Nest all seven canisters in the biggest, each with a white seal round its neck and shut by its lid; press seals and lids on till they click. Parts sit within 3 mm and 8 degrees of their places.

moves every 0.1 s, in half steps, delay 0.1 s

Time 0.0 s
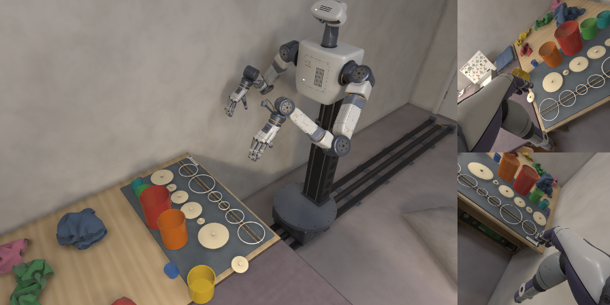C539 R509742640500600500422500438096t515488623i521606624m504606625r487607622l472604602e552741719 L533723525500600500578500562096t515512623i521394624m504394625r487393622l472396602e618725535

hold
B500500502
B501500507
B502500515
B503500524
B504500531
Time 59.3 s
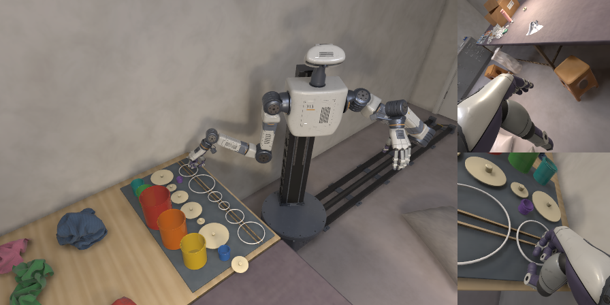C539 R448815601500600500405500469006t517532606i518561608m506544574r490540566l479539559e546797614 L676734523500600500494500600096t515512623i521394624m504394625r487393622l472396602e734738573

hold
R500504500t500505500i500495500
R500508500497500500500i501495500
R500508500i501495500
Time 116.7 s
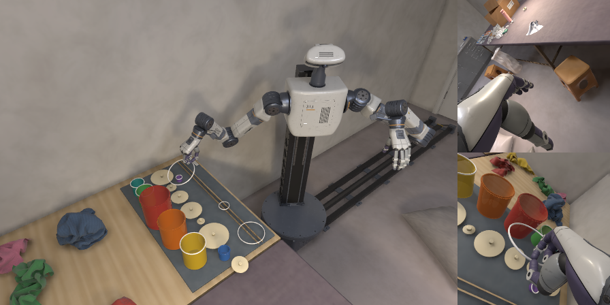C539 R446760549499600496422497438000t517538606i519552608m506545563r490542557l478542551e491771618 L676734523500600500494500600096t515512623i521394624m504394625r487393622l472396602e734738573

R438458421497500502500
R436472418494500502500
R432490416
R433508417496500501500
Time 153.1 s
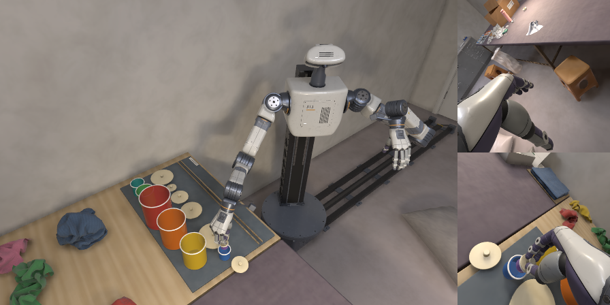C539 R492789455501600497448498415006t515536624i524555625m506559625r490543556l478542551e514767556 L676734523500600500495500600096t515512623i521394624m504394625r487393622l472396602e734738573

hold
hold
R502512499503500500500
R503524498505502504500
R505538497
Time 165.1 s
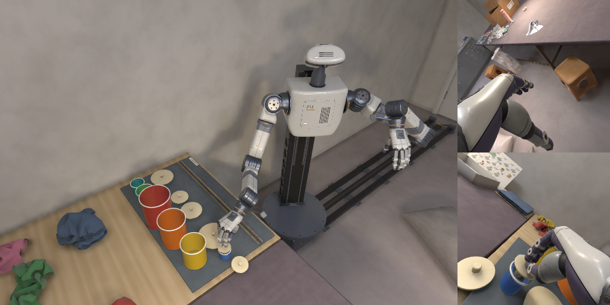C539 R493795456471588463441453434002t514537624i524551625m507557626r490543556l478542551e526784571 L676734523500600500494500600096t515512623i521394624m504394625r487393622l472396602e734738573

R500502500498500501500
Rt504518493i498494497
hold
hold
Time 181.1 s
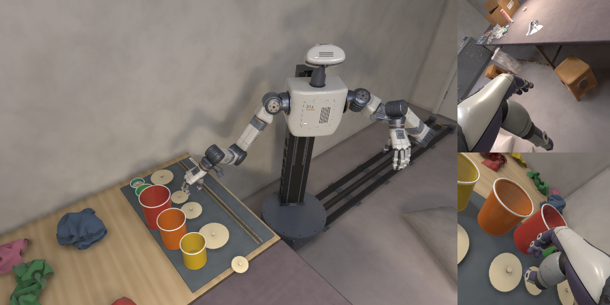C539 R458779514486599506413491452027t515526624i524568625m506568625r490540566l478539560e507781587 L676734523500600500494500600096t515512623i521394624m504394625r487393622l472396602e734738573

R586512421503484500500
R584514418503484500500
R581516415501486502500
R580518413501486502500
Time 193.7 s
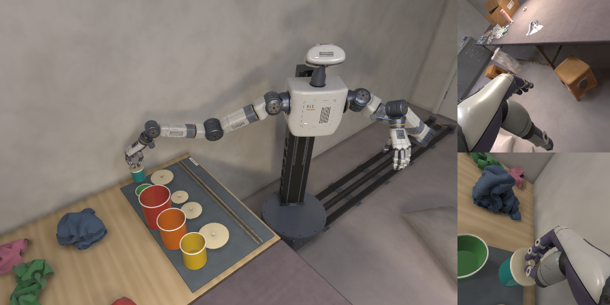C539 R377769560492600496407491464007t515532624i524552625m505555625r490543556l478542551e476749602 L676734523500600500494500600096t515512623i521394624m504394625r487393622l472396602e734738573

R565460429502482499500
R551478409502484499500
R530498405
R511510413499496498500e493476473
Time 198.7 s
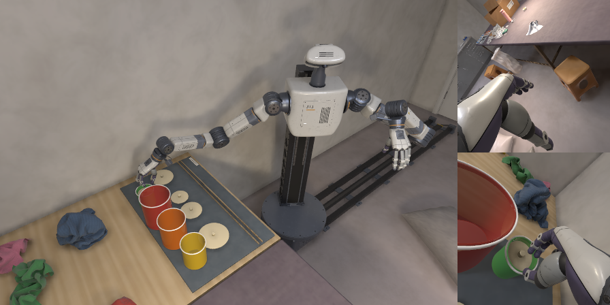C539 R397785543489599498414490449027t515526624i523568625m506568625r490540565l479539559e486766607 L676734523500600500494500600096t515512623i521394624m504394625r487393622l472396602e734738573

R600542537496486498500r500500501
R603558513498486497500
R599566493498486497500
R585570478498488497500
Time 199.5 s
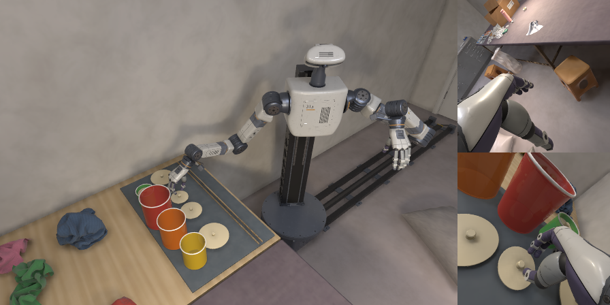C539 R430806544491599494422489438027t515526624i523568625m506568625r490540566l479539559e509785618 L676734523500600500494500600096t515512623i521394624m504394625r487393622l472396602e734738573

hold
hold
R500500500
hold
R500502500t500505500i500496500m500496500
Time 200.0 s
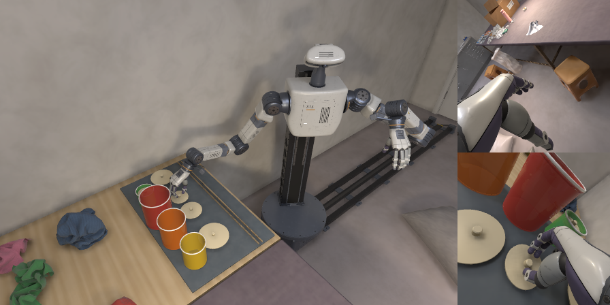C539 R430809544492599493422489438027t515526624i523568625m506568625r490540566l479539559e509785618 L676734523500600500494500600096t515512623i521394624m504394625r487393622l472396602e734738573

R500508500
R501512502i500496500m500496500
R501510502t500504500i500495500m500496500
Rm500496500
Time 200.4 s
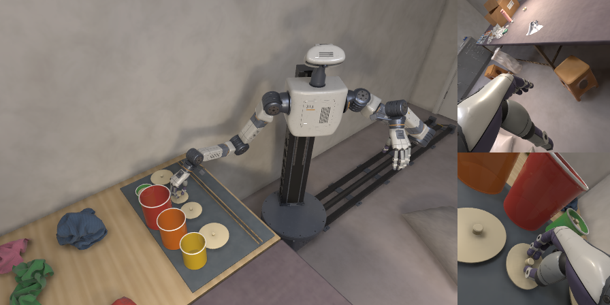C539 R430811544492599493422490438017t515531624i523563625m506563625r490540566l479539559e510785618 L676734523500600500494500600096t515512623i521394624m504394625r487393622l472396602e734738573

Rt500504500i500495500m500496500
Rt499504500i500495500m500496500
Rt499502500i500495500m500495500
Rt500502499i500499499m500499499
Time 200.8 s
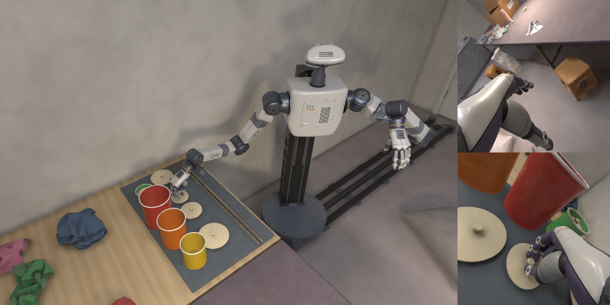C539 R430811544492599493422489438010t515533625i524558626m506559626r490540566l479539559e510785618 L676734523500600500494500600096t515512623i521394624m504394625r487393622l472396602e734738573

Rt501511496i499496498m500496498r500500498l500501499
Rt502520493i499493497m499493496r500500497l501500497
Rt503521492i498491497m499491496r500500497l501500497
Ri498490496m499490495r500500497l501501497
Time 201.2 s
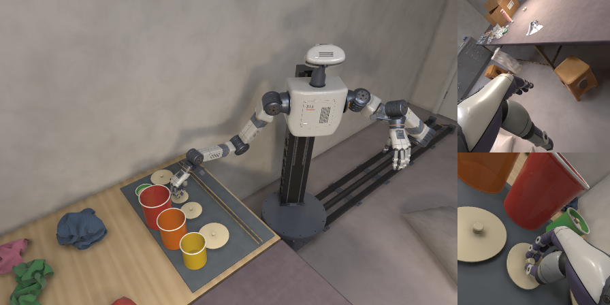C539 R430811544492599493422490438007t515536624i524557625m506559625r490540564l479539557e510785618 L676734523500600500494500600096t515512623i521394624m504394625r487393622l472396602e734738573

Rt502519493r500500497l501501498
R500486500r500500497l500500498
R498466501r500500497l500500498
R486438508
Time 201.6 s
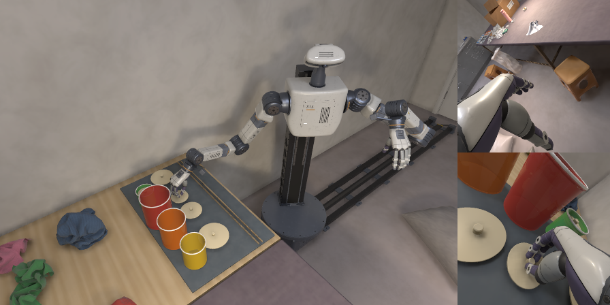C539 R430808544492599493422489438006t516536624i524557625m505558625r490540560l479540554e509785618 L676734523500600500494500600096t515512623i521394624m504394625r487393622l472396602e734738573

R471418518r500501497l500501498
R451406525
R438406527
R422416519497502500500t501519493r499501499l500501499
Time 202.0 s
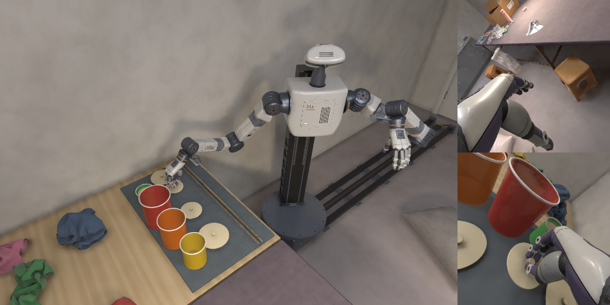C539 R421790548492599493422489438006t516536624i524557625m505558625r491541557l479541552e499778618 L676734523500600500494500600096t515512623i521394624m504394625r487393622l472396602e734738573

R413424509
R406440486
R403458464r500502499
R412488445
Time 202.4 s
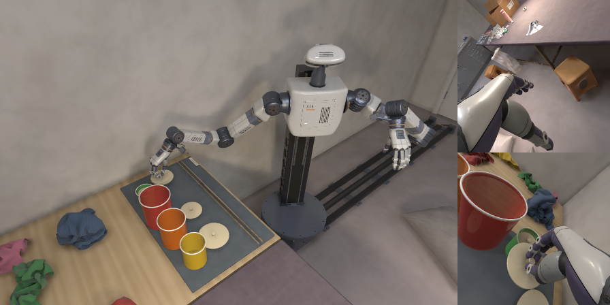C539 R403778547492599492422489439006t515536624i524557625m505559625r490542556l478541551e485764611 L676734523500600500494500600096t515512623i521394624m504394625r487393622l472396602e734738573

R428512434
R453528445
R474532464
R490526483
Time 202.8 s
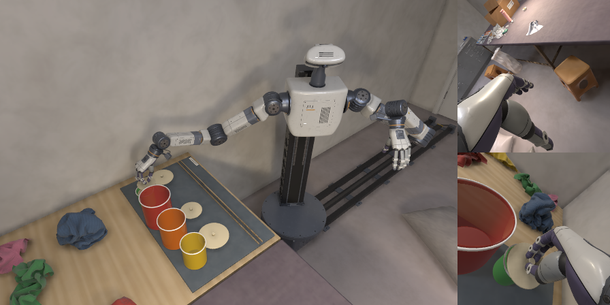C539 R392780537493599493422490439006t515536624i524557625m505559625r490543556l478541551e479755602 L676734523500600500494500600096t515512623i521394624m504394625r487393622l472396602e734738573

R497514492
hold
hold
hold
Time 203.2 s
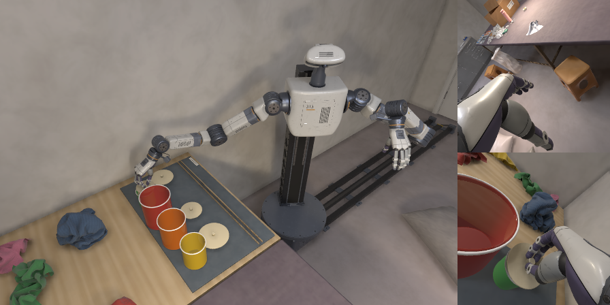C539 R391783535492599492422489439006t515536624i524557625m505559625r490543556l478541551e479755600 L676734523500600500494500600096t515512623i521394624m504394625r487393622l472396602e734738573

R496508498
R494516495497498500500
R494522495
R498520497
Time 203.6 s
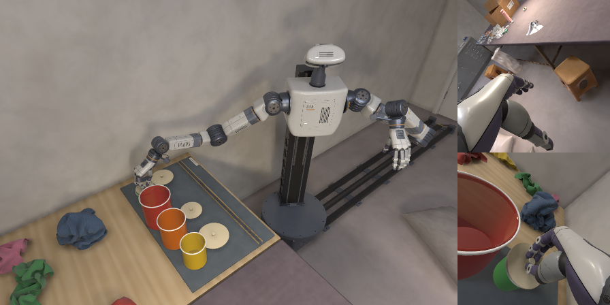C539 R390786535492599491422488438006t515536624i524557625m505559625r490543556l478541551e479755599 L676734523500600500494500600096t515512623i521394624m504394625r487393622l472396602e734738573

R499514498
hold
hold
hold
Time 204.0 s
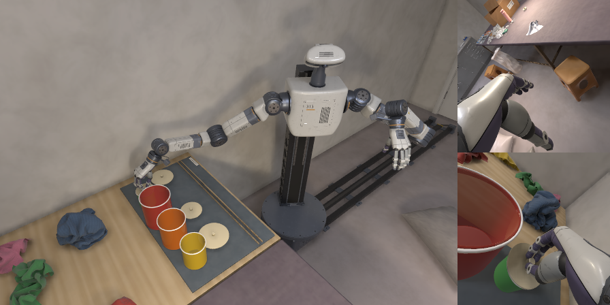C539 R390787535492599491422488438006t515536624i524557625m505559625r490543556l478541551e479755599 L676734523500600500494500600096t515512623i521394624m504394625r487393622l472396602e734738573

R500512500
R500524500
R500534500
R500548500
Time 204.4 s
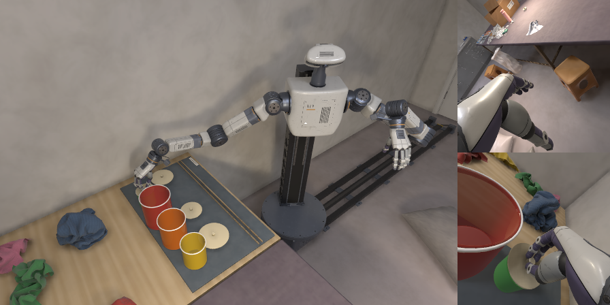C539 R390787535491599490422487438006t515537623i524557625m505559625r490543556l478541551e480755599 L677734523500600500494500600096t515512623i521394624m504394625r487393622l472396602e734738573

R500560500
R499568498
R499570498
hold
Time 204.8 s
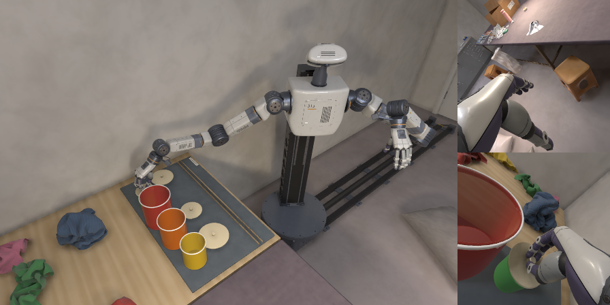C539 R390788535490599489423485439005t515539622i524558625m505561625r490543556l478541551e480756598 L678734524499600500494500600096t515512623i521394624m504394625r487393622l472396602e734738573

hold
R499568498505500494500
hold
R497560500
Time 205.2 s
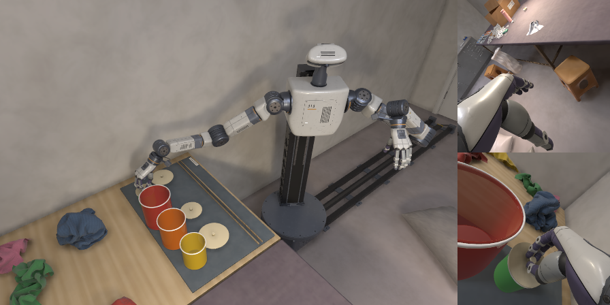C539 R390789535490599490423486438005t515539622i524557625m505561625r490543556l478541551e480756598 L678734524499600500494500600096t515512623i521394624m504394625r487393622l472396602e734738573

hold
R497550500
R497534500
R497502500
R495462503
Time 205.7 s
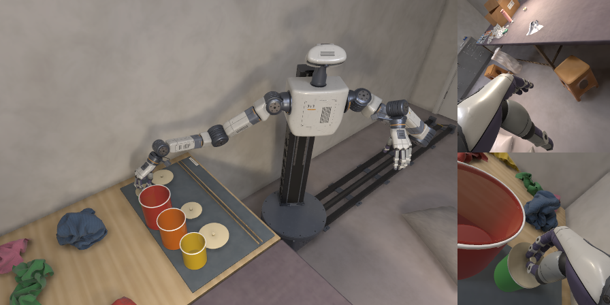C539 R390789535492599491422488438005t515538623i524557625m505560625r490543556l478541551e480756599 L677734523500600500494500600096t515512623i521394624m504394625r487393622l472396602e734738573

R491418509
R489382513
R493374517
R491380519
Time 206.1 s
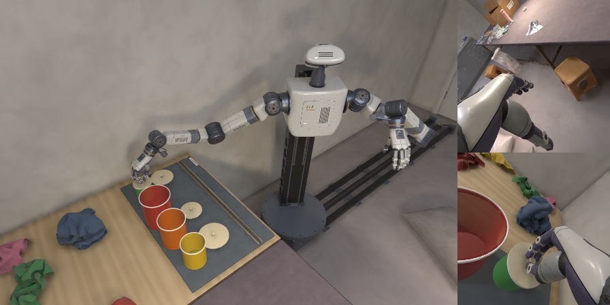C539 R388769537492599491422488438006t515538623i524557625m505560625r490543556l478541551e476748600 L676734523500600500494500600096t515512623i521394624m504394625r487393622l472396602e734738573

R496388515
R508388511
R537398500
R569420487500496500500e499498508
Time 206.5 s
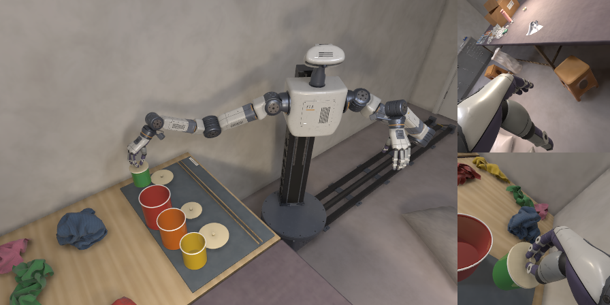C539 R390747539492599491422488438006t515538623i524557625m505560625r490543556l478541551e472740600 L676734523500600500494500600096t515512623i521394624m504394625r487393622l472396602e734738573

R591446472500494500500e506518508
R600466461500490500500e508524504
R600480451500488497500
R601486445500488497500t502518493i498492497m501490496
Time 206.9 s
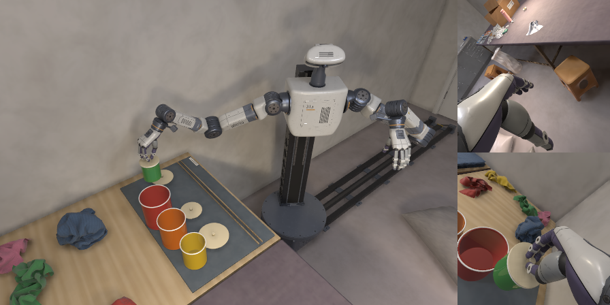C539 R409739532492599491426488434006t515538623i524557625m505560625r490543556l478541551e474744601 L676734523500600500494500600096t515512623i521394624m504394625r487393622l472396602e734738573

R599486439499486498500
R597488433500484500500
R591492428500484500500
R586494421499484498500
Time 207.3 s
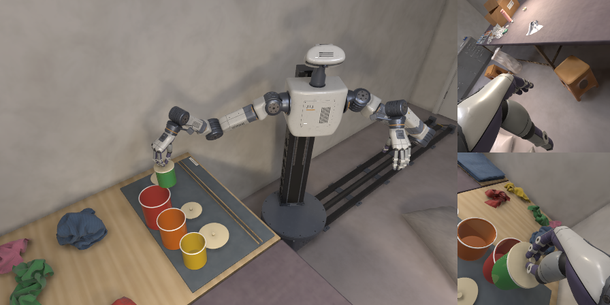C539 R429736518493599490433488427006t515538623i524557625m506560625r490543556l478541551e474744598 L676734523500600500494500600096t515512623i521394624m504394625r487393622l472396602e734738573

R579496418499484498500
R577494415499484498500e488454479
R572496412499486498500e487444475
R564498410499488498500e491446467
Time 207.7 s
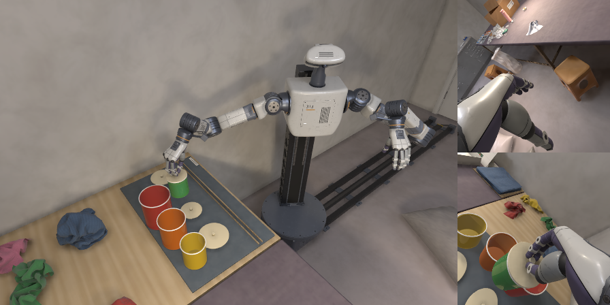C539 R444736501495599490441489420006t515538623i524557625m506560625r490543556l478541551e472736594 L676734523500600500494500600096t515512623i521394624m504394625r487393622l472396602e734738573

R554504410499490498500e503466446
R546506410499490498500
R544510404497492500500
R541514396498494501500m499488495
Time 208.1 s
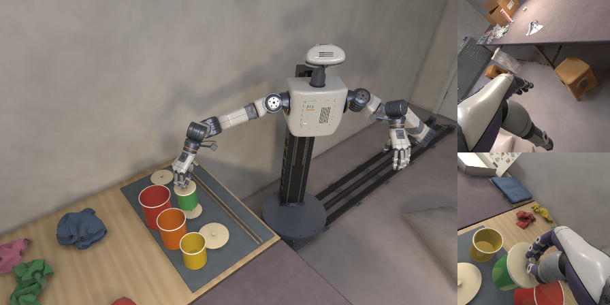C539 R454737483496599490446489416006t515538623i524557625m506561625r490543556l478541551e475733580 L676734523500600500494500600096t515512623i521394624m504394625r487393622l472396602e734738573

R538520392
R530526395
R522536400
R513548415
